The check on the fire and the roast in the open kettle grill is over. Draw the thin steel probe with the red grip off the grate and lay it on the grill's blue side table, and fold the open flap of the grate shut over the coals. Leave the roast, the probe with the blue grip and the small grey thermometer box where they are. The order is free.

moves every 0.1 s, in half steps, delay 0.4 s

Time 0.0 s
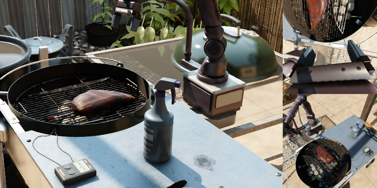C527 R485654707478590464426509567094e555588684

hold
R496502497502494502500
R490508489507486505500
R481516478514470512500
R469524466522450517500
R460530457529436520500
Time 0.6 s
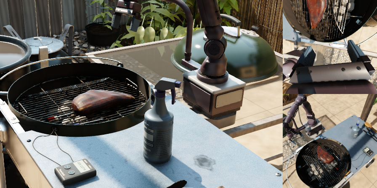C527 R485654707478590463426509567094e555588684

R455532451531428524500
R455532451532426526500
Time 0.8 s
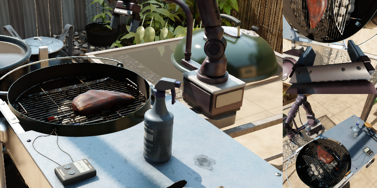C527 R483655705478591465421504561094e555588684

R455532450532426528460
R453534450532426526460
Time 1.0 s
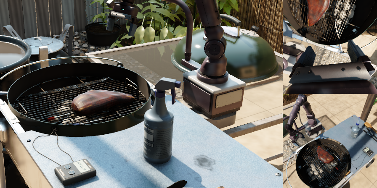C527 R479658701478592469410493543094e554588684

R451534448534424526460
R451534448533424524460
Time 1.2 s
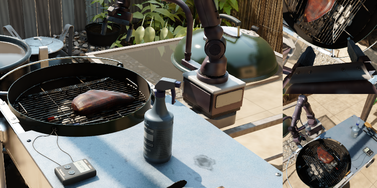C527 R475662696477594474403481516094e551589683

R452534446533422518460
R452534446532422514478
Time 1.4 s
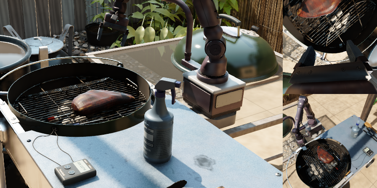C527 R470665690474594478405471487078e549590682

R453534448532422514500
R453532450532422514500
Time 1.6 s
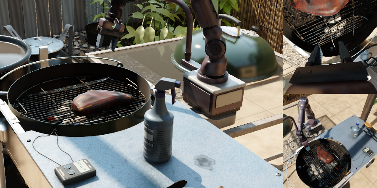C527 R465669685471594482416466457039e546591681

R455532450532422512500
R455536451532422512500
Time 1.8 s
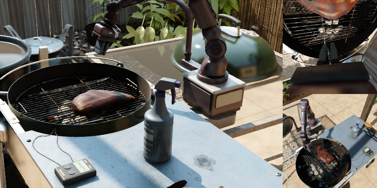C527 R460673679471594485434469432002e542593680

R454542456534422512500
R457550461532424512500
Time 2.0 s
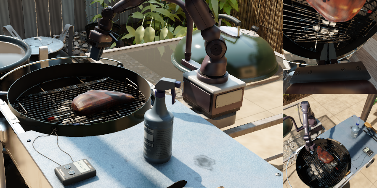C527 R455676674470595487458475413002e537595678

R460556469530428510500
R469552482523444507500
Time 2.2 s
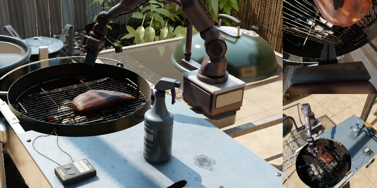C527 R450680668469595490486485402002e533598677

R481540490517462504500
R490524499508480503500
